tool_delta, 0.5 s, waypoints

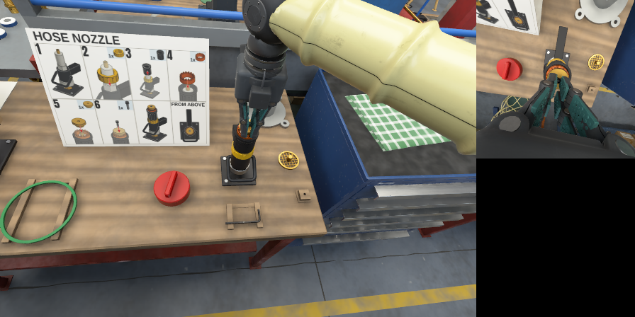R 67 367 327, 1 100 1, 100 -1 -2, 8. Camera 599, 10 84 54, 99 -11 0

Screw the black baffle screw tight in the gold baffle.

R507489501500500615492
